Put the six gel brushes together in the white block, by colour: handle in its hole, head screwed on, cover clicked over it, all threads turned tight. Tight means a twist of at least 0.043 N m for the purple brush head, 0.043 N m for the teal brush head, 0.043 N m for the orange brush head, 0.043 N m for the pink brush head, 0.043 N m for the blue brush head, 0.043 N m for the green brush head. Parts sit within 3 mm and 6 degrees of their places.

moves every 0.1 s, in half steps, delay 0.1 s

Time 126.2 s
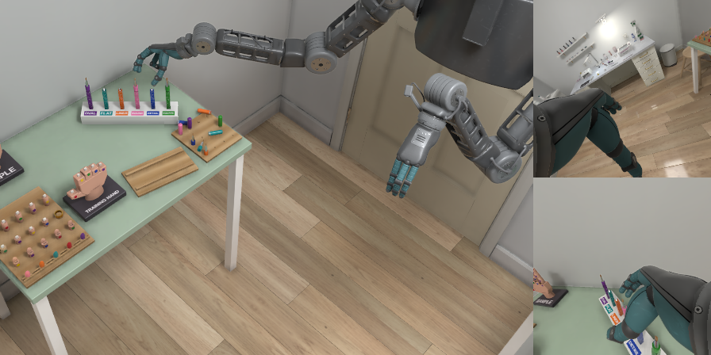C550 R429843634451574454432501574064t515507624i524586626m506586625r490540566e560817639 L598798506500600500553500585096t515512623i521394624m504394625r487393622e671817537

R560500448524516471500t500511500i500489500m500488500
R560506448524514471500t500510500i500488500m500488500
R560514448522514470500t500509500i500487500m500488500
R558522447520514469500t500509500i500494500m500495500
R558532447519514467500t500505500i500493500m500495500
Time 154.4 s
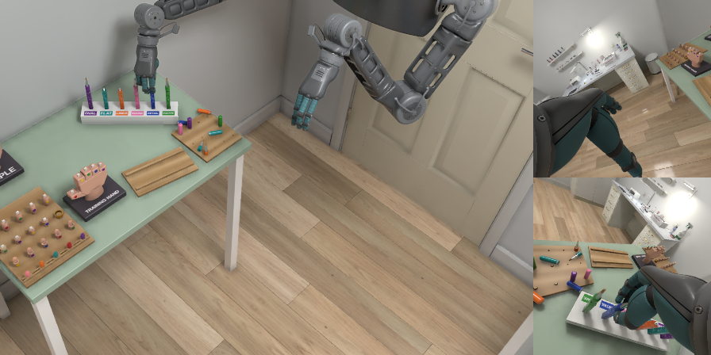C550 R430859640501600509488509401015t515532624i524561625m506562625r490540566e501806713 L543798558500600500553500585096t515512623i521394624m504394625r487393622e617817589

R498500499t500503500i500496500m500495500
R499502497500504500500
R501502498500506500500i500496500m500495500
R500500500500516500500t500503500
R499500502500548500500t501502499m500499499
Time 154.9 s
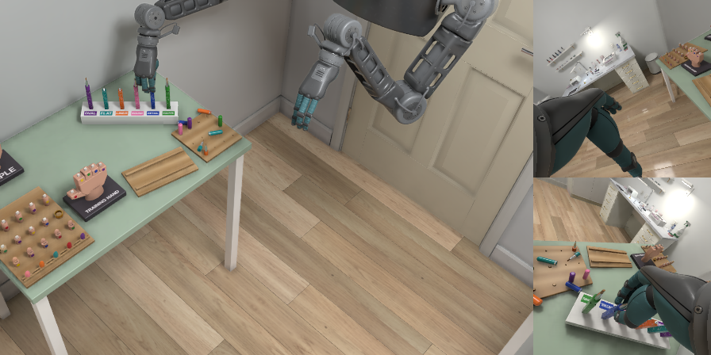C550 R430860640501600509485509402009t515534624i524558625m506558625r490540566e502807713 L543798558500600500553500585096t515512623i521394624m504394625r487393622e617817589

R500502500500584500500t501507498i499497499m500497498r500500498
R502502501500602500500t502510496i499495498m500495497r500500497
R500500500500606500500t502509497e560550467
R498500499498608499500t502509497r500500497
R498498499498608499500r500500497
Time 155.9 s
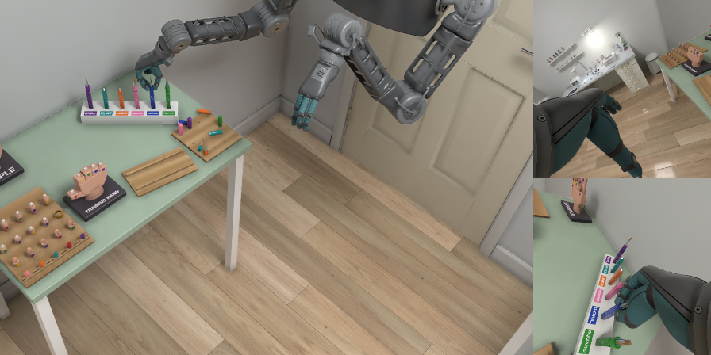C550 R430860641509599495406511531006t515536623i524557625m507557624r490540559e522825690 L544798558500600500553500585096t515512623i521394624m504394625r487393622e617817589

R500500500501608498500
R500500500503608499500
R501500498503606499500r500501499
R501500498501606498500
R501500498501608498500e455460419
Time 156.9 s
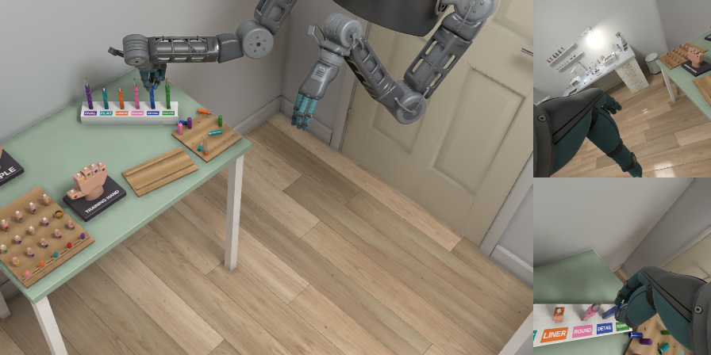C550 R430860640494599489545512588006t514536623i524557625m506556625r490543556e509812645 L543798558500600500553500585096t515512623i521394624m504394625r487393622e617817589

hold
R498500499500496500500i499496499
R498500499500488500500t501504499i500498499m500498499
R498500499500454500500t500499500i500501500m500501500
R500500500500416500500t500497500i500502500m500503500
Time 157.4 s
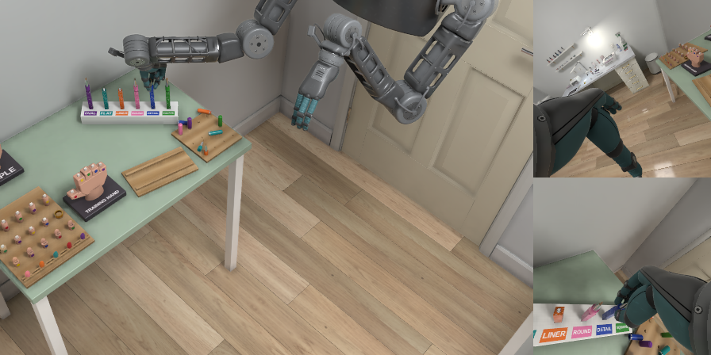C550 R429860641495599489539512591006t514536624i524557625m506557625r490543556e509813645 L543798558500600500553500585096t515512623i521394624m504394625r487393622e617817589

R503500499500396500500
R503500499500392500500
R499500497500392500500i500501500m500502500r500499502
R497500501499394502500i500502500m500502500r500499505e534534602
R497500501499394502500r500497506e508520641
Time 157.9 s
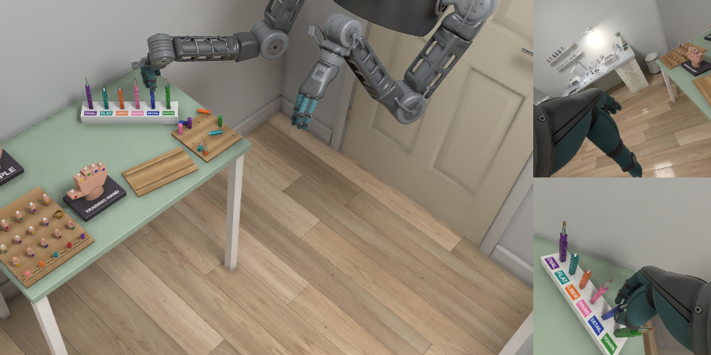C550 R430860640505599490451511586012t514533623i524560625m506560625r490542557e521823660 L543798558500600500553500585096t515512623i521394624m504394625r487393622e617817589

R499500502500392500500t500499501r500498506e497506645
R500500500500392500500m501501501r500499505
R501500498498394499500t501499501r500500504
R500500500498394499500i500501500e487476604
R498498504498394499500
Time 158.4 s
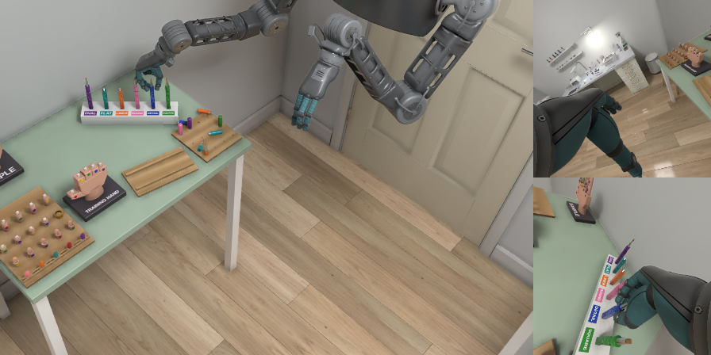C550 R430860640510599498401510509015t515532625i524561625m507562626r490540565e522825691 L544798558500600500553500585096t515512623i521394624m504394625r487393622e617817589

R497498503497394501500
R497498501497394501500
R497500501500394500500
R497498503500394500500
R495498502498392499500e436450518
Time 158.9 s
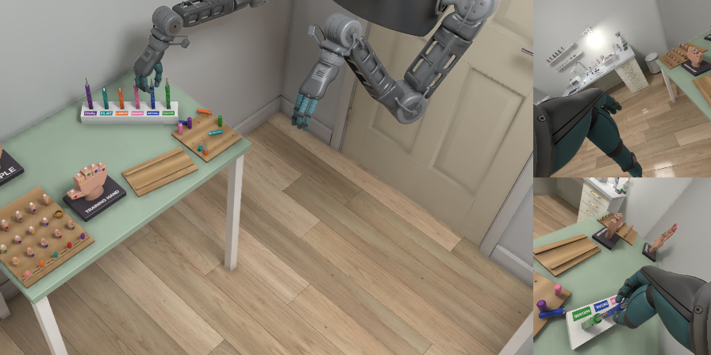C550 R430860640506599508436510424015t515532625i524562625m507562626r490540566e512814713 L544798558500600500553500585096t515512623i521394624m504394625r487393622e617817589

R496498500498400499500
R496496500498436499500
R497498501
hold
R502502501500500500500
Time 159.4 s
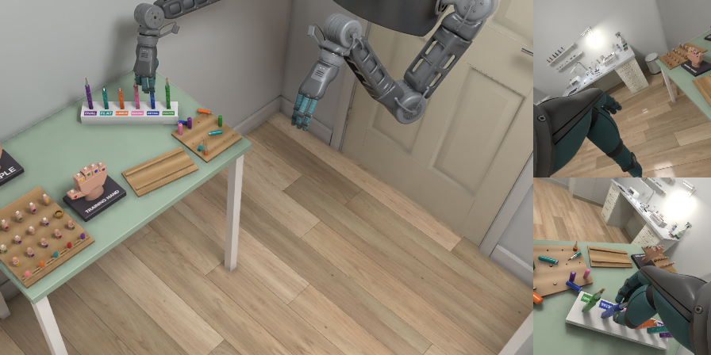C550 R430859640501600509487509401015t515532625i524562625m507562626r490540566e500805714 L543798558500600500553500585096t515512623i521394624m504394625r487393622e617817589

hold
hold
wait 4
R502500501
hold
hold
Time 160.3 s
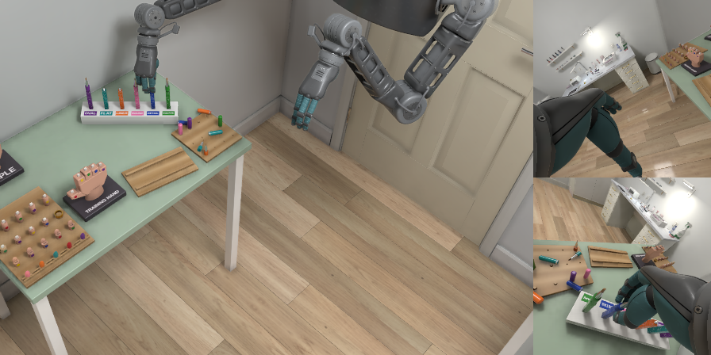C550 R430860640501600509487509401015t515532625i524562625m507562626r490540566e501805715 L543798558500600500553500585096t515512623i521394624m504394625r487393622e617817589

hold
R498502499500502500500t500506500i500496501m500495500
R499502497501504498500
R501502498501506498500i500495500
R501500498500514500500t500504499i499499499m499498499
R500500500500548500500t500508497i499498498m499496497r500500498
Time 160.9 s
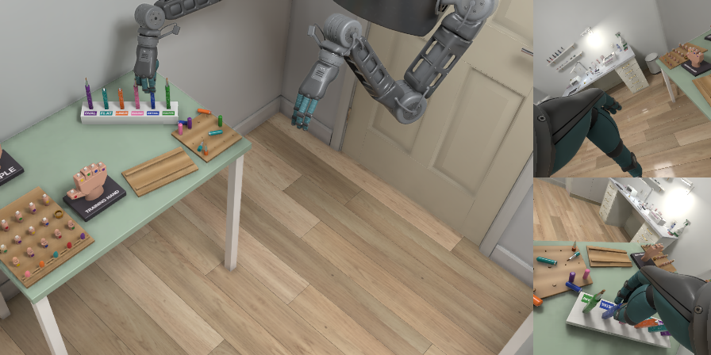C550 R430860640502600510484510402008t515535625i524559626m507558626r490540566e501805714 L543798558500600500553500585096t515512623i521394624m504394625r487393622e617817589

R499500502500584500500r500500497
R500500500500602500500t501508497i499497499e560544492
R500500500500606500500t501509497i499495499m500495498r500500497
R498498499500608500500r500500497
R498498499499608502500i499494498m500495498
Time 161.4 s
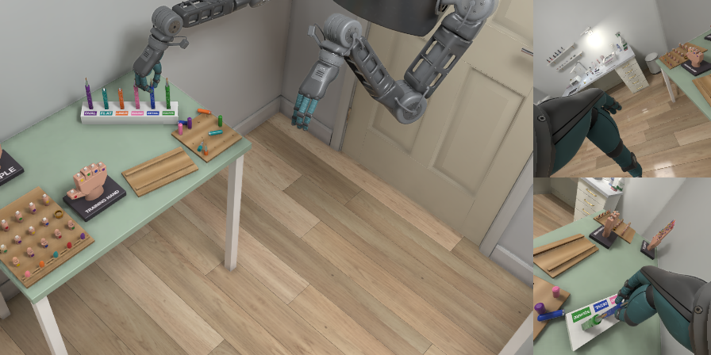C550 R430860640509599505420510441006t515537624i523559625m506558625r490540562e512813713 L543798558500600500553500585096t515512623i521394624m504394625r487393622e617817589

R498500499499608502500t502509497r500500497
R498500499500608500500
R498500499501608498500t502510497m500495498r500501497
R500498500503606499500
R500498500503606499500
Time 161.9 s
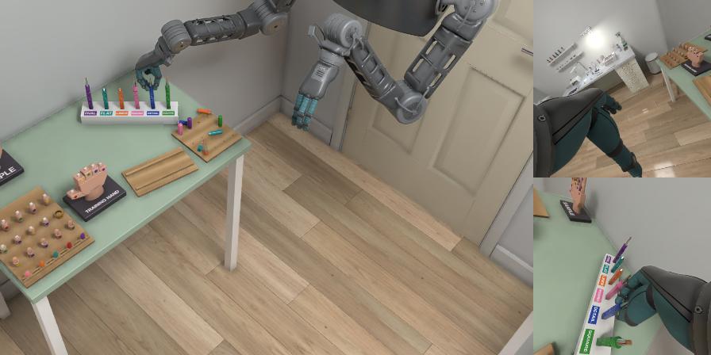C550 R430860641509599494406511532006t514537624i523558625m506558625r490541558e521824692 L543798558500600500553500585096t515512623i521394624m504394625r487393622e617817589

R500500500501608498500r500501499
R501500498501608498500e474488399
R501500498501608498500
R500500500503606499500r500501499
R503500499501606498500
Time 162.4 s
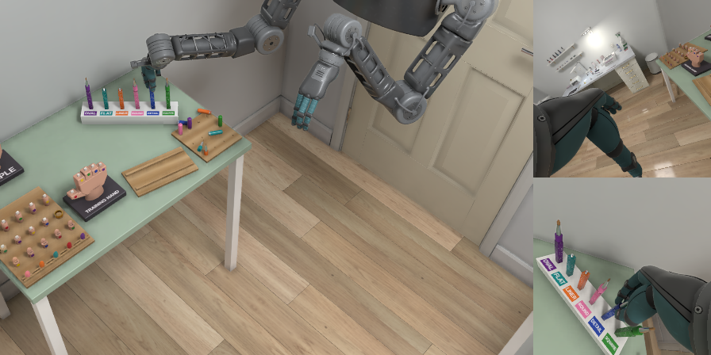C550 R430860641502599488472512595006t514537624i523558625m506557625r490542557e518823666 L543798558500600500553500585096t515512623i521394624m504394625r487393622e617817589

R500498500500606500500e460454412
R500498500500600500500e464444408
R500498500503564499500
hold
R500502504502504501500t502509497i499497499
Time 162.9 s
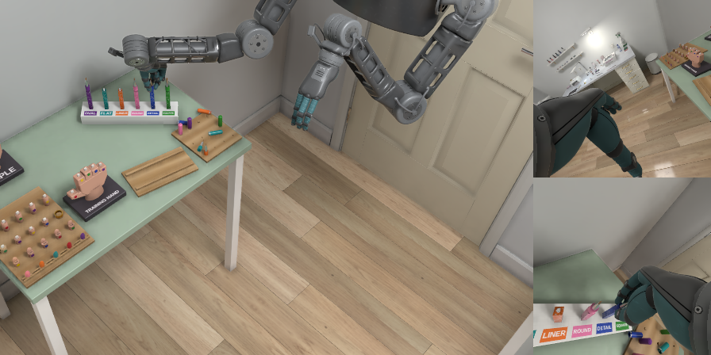C550 R430860640495599490546512588006t514537624i523558625m506557625r490543556e509812645 L543798558500600500553500585096t515512623i521394624m504394625r487393622e617817589

Rt502507498m500497499
R500500500m500497499
Ri500497499
Rt501505498m500498499
R500500500500496500500t500502500i500499500m500499500
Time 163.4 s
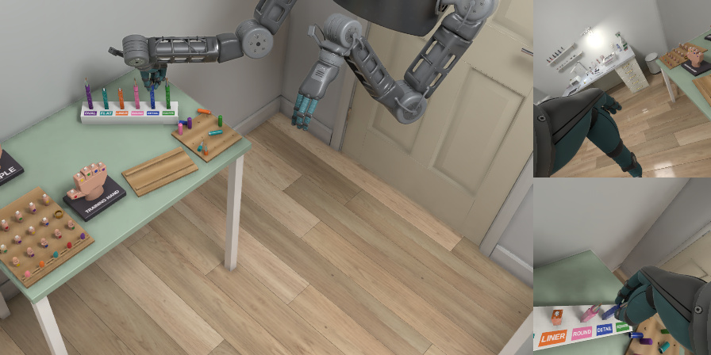C550 R430860641494599490546512588006t515537624i523559625m506557625r490543556e509812645 L543798558500600500553500585096t515512623i521394624m504394625r487393622e617817589

R498498499500486500500t500499500i499501500m500501500
R498498499500452500500t500497500i499504500m500503500
R500500500500414500500
R502502501500392500500i500502500
R503502499500388500500t500498500i501500500m500502500r500499502
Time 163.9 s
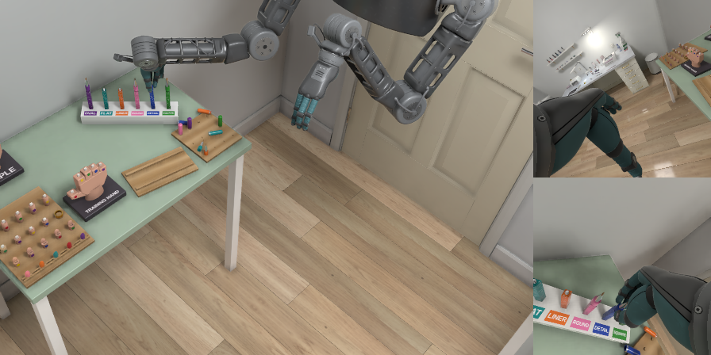C550 R430860641499599489505512599012t515534624i523562625m506560625r490543556e514817649 L543798558500600500553500585096t515512623i521394624m504394625r487393622e617817589

R499500497500388500500r500499505
R498500499500388500500r500499506e533534604
R499500502500390500500r500499506e513520635
R499500502500390500500r500499505
R500500500500388500500t500499500r500499504e502494621
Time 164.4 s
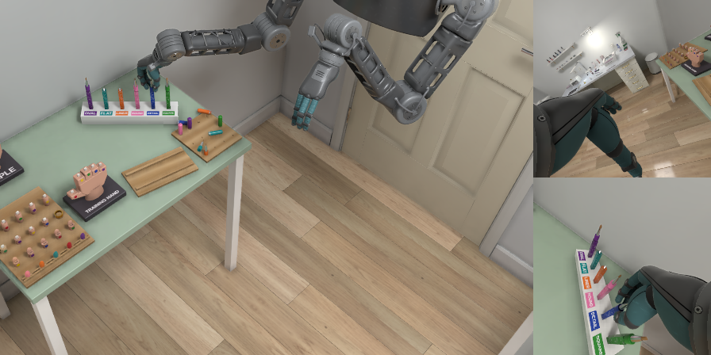C550 R430860640508599493419510558014t514532624i524562625m506562625r490541563e523826674 L544798558500600501553500585096t515512623i521394624m504394625r487393622e617817589

R501500498497388501500
R499500502497388501500
R497498503498390499500
R497498501498390499500
R497498501498390499500
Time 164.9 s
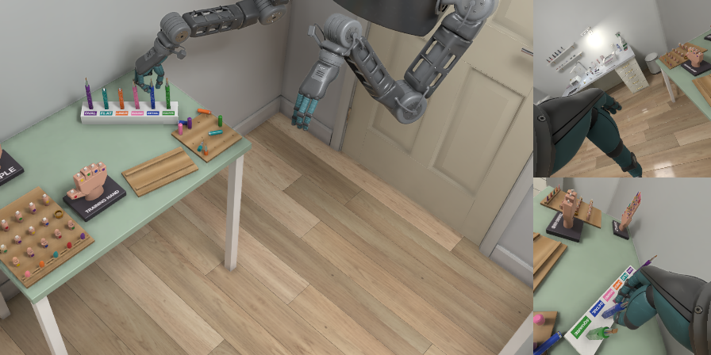C550 R431860640509600504408510463015t514532624i524562625m506562625r490540566e520822702 L544798558500600501553500585096t515512623i521394624m504394625r487393622e617817589

R497498503498390499500
R495498502498390499500
R496498500498388499500e431452509
R497498501498396499500
R497496501498434499500
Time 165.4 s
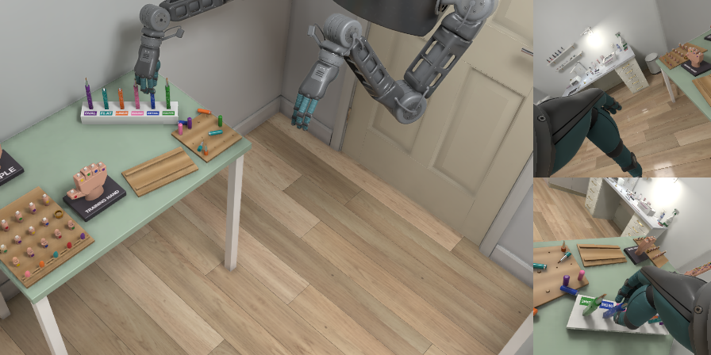C550 R430860640502600510481510402015t514532624i524562625m506562625r490540566e504808714 L543798558500600500553500585096t515512623i521394624m504394625r487393622e617817589

R495496502498474499500
R499500502t501500500
R500500500500500500500
Rt501502500i500499500m500498500
Rt500504500i500496500m500495500
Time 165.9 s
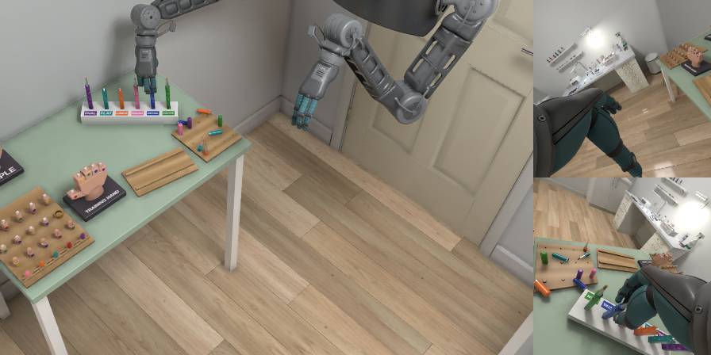C550 R430860640500600509501509400015t515532624i524562625m506562625r490540566e499805712 L543798558500600500553500585096t515512623i521394624m504394625r487393622e617817589

R500502500500504500500
R500502500500506500500t500504500i500496500
R500500500500510500500t500502499i499500500m500499499
R500500500500538500500t500505498i499500499m500498498r500500498
R498502499500576500500r500500497
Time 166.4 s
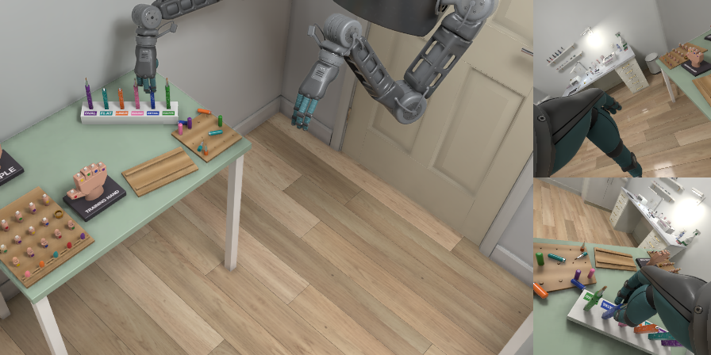C550 R430860640500600509494509401009t515535624i524558625m506559625r490540566e499805713 L543798558500600500553500585096t515512623i521394624m504394625r487393622e617817589

R500502500501602498500t501506498i500498499e561538505
R500500500500610500500m500496499r500500497
R498498499500610500500t501506498i500497499r500500497
R498500499500610500500t501507498i499497499m500495498
R498500499500610500500r500500497
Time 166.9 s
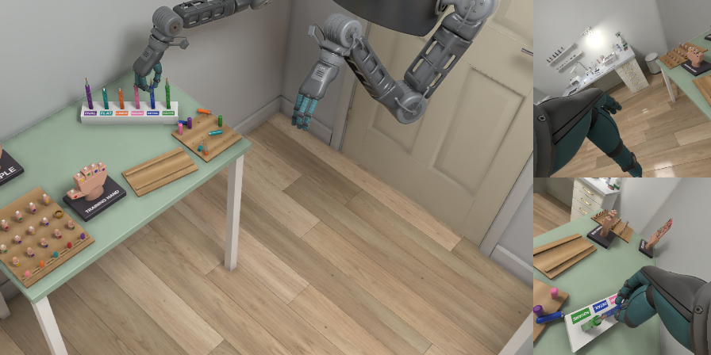C550 R430860640509599505418510443007t515536623i524558624m506558625r490540561e513815712 L544798558500600500553500585096t515512623i521394624m504394625r487393622e617817589

R500500500500610500500t500508498i499497499m499495498
R500498500500612500500r500501497
R500498500502610501500
R501500498503580499500i500496499m500495498r500501498
R501500498503536499500
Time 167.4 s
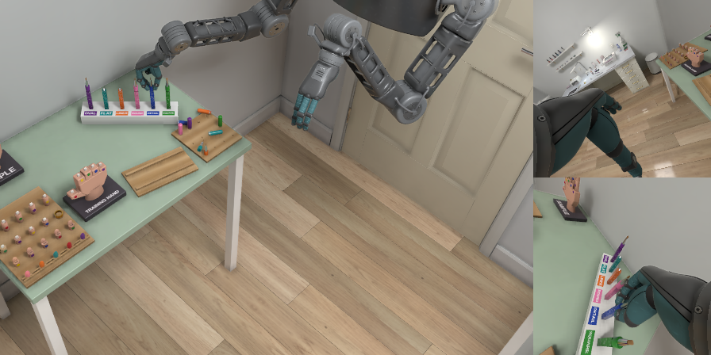C550 R430860640509599494407510535007t515537624i523558624m506558625r490541557e522825690 L543798558500600500553500585096t515512623i521394624m504394625r487393622e617817589

Rt501505498i500497499m500496498r500501499
Rt501505499i499498500r500502499
R501500498500500500500i499499500
Rt500503499i500499500m500498499r499500500
R500500500500496500500t500501499i500499499m500499500r500499501
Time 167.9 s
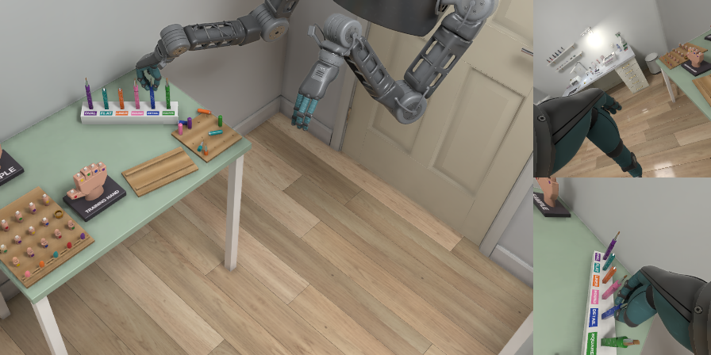C550 R430860640509599494410510543007t515536624i523558625m506558625r490543556e522826685 L543798558500600500553500585096t515512623i521394624m504394625r487393622e617817589

R500500500500478500500t500498499i501501499m500502500
R500500500500442500500t500498500i500502500m500502500
R500498500500410500500t500499500
R501500503500396500500
R500498500500394500500t500499500m500502500r500499503
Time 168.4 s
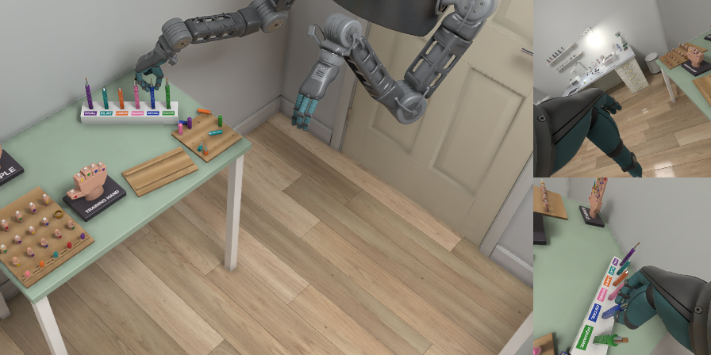C550 R430860640510599499401510498011t515534624i524560625m506560625r490542557e522824695 L544798558500600501553500585096t515512623i521394624m504394625r487393622e617817589

R500500500500394500500i500501500r500499505
R500500500498394499500r500499505
R500500500498396499500t500499501r500499504
R500498500497410501500r500499503
R500498500497448501500i500501501r500499503
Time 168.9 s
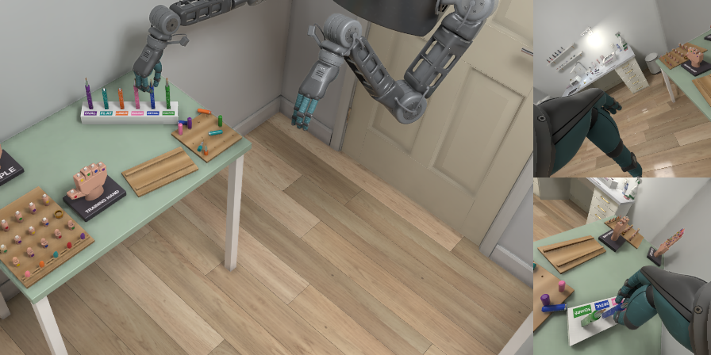C550 R430860640506600508442510419014t515532624i524561625m506562625r490541562e511812713 L543798558500600501553500585096t515512623i521394624m504394625r487393622e617817589

R500500500r500500503
hold
hold
Rt500506500i500494500m500496501
hold
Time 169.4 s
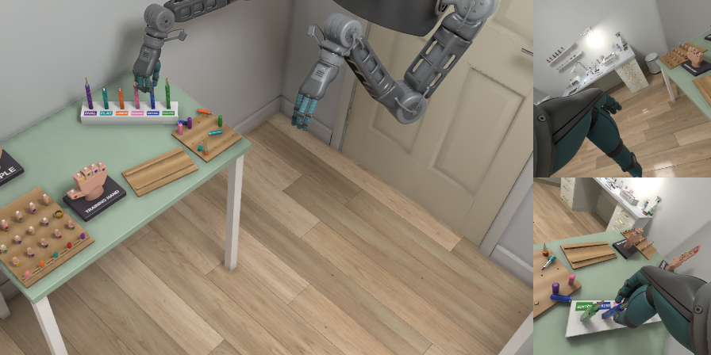C550 R430860640504600508454509412015t515532625i524562626m506562625r490540566e507809715 L543798558500600500553500585096t515512623i521394624m504394625r487393622e617817589

Rm500496501
Rt500503499i499497499m500499499
Rt501511496i498494498m500495497r500500498
Rt502517493i498492496m500493495r500500497
R500500500500508500500m500493496
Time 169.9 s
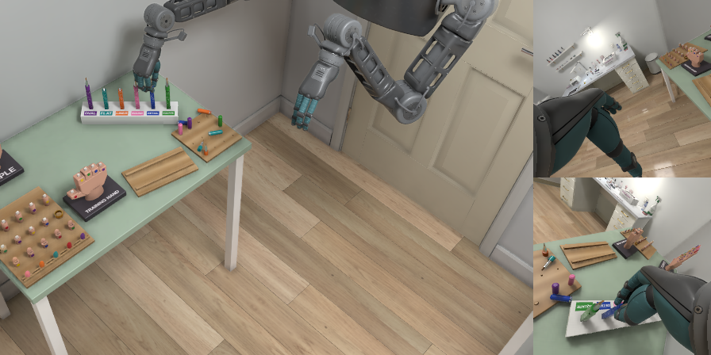C550 R430860640504600508454509412006t515537624i523557626m506558625r490540565e507809715 L543798558500600500553500585096t515512623i521394624m504394625r487393622e617817589

R500500500500532500500t502520492i498490496m500491496r500500497
R500500500500552500500r500500497
R500500500500560500500m499490496
R500500500500560500500i498489496r500500497
R500500500500558500500
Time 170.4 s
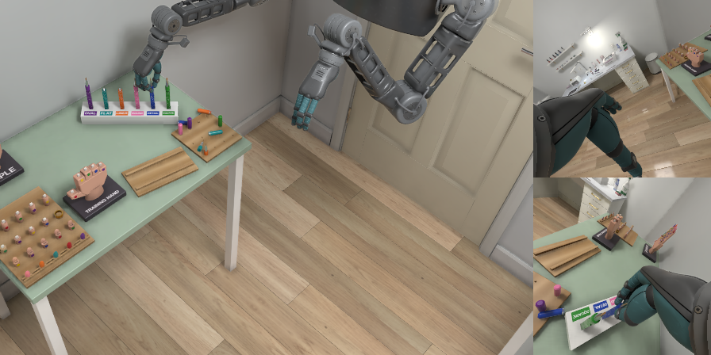C550 R430860640507600506426509434005t515538624i524557625m506558625r490540560e512813713 L544798558500600500553500585096t515512623i521394624m504394625r487393622e617817589

R501500498500554500500
R499500497502548501500t503520492i498490496r500501498
R500500500502542501500
R500500500500538500500
R500500500500534500500r500501499
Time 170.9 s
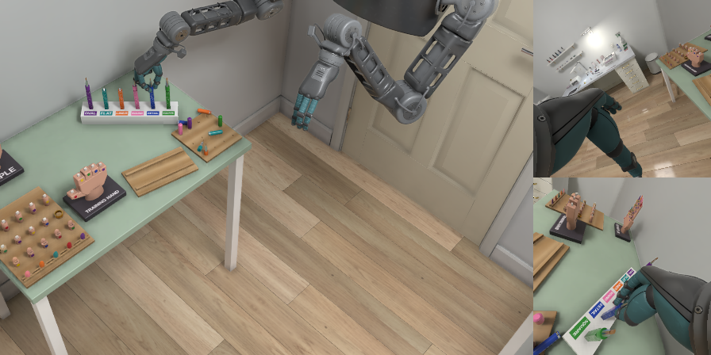C550 R430860640509600502404509472004t515538624i524556625m505558625r490541557e518820706 L543798558500600500553500585096t515512623i521394624m504394625r487393622e617817589

R500500500500530500500
R500500500500524500500
R500498500501514498500r500501499
hold
hold
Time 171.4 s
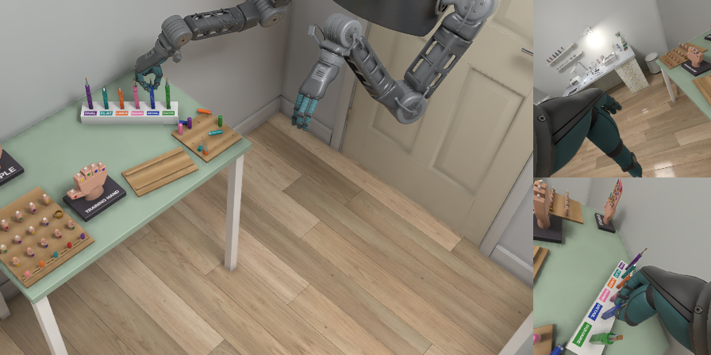C550 R430860640510600500401510493004t515538624i524556625m505558625r490543556e520822700 L544798558500600500553500585096t515512623i521394624m504394625r487393622e617817589

hold
R500502500500496500500t501512496i498494498m500494498
R500502500498486499500t500502500i500499500m500499500
R501502503498454499500t500498500i500502500m500502500
R501500503500418500500t500497500i500504500m500504500
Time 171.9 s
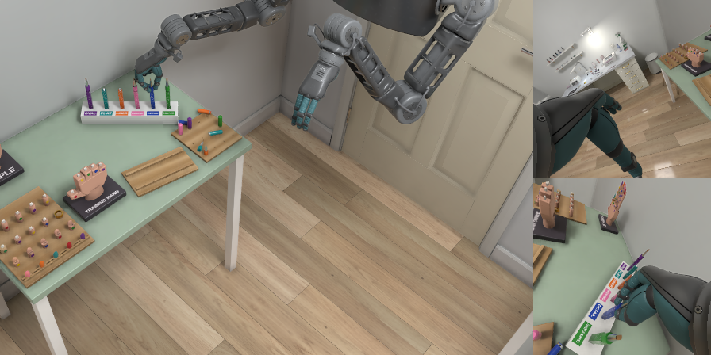C550 R430860640510600500402510485006t515537624i524557626m505558625r490543556e520822700 L544798558500600500553500585096t515512623i521394624m504394625r487393622e617817589

R499500502500398500500
R500498500500394500500t500498500
R501498498500394500500i500502500m500499500r500499502e441448540
R500500500498394499500t500498500m501500500r500499505
R500500500498394499500t500498500r500497506
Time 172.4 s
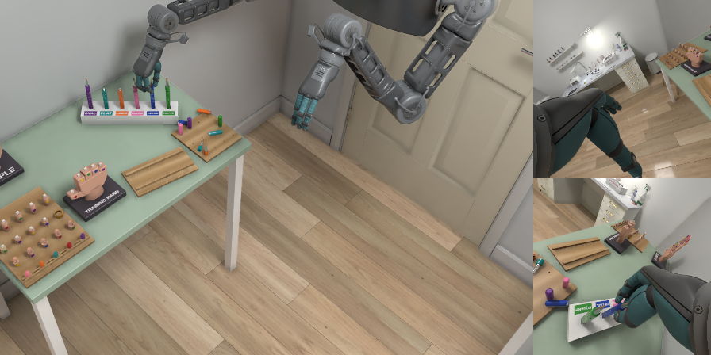C550 R430860640505599509450510414013t515534624i524561625m505561625r490542557e509810715 L543798558500600500553500585096t515512623i521394624m504394625r487393622e617817589

R498498499498402499500r500498507
R498498499498436499500r500499505
R500498500r500500504
R504500502500496500500
R502500501
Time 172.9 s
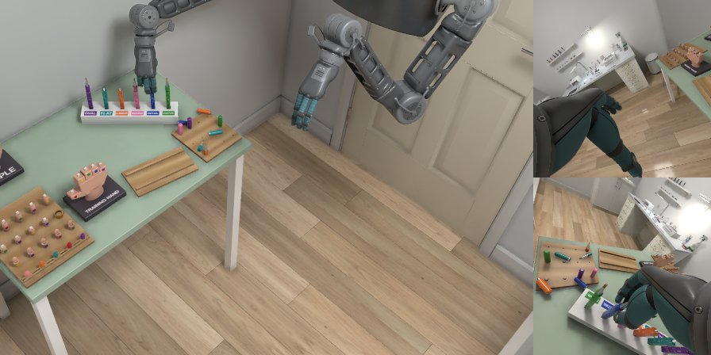C550 R430860640500600509504509401015t515532624i524562625m506562625r490540565e497803713 L543798558500600500553500585096t515512623i521394624m504394625r487393622e617817589

Rt500502500i500497500m500498500
R498502499500502500500t500504500i500495500m500495500
R501502498500504500500
R501502498500506500500t501500500i499499500m500499500
R500500500500510500500t501504499i499498499m500499499r500500499
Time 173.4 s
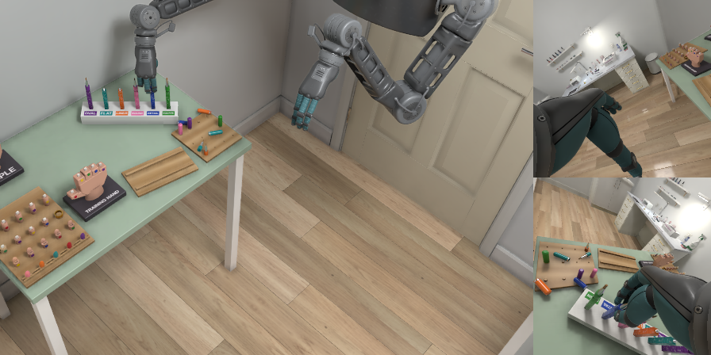C550 R430860640500600509502509400009t515534624i524558626m506558626r490540566e497803714 L543798558500600500553500585096t515512623i521394624m504394625r487393622e617817589

R500500500500534500500t501509497i499496498m500497498r500500497
R500500500500566500500e542524514
R500502500500588500500t500507498r500500497
R500500500500594500500i499497499r500500497
R498500499500594500500t501507498i499496499m500496498
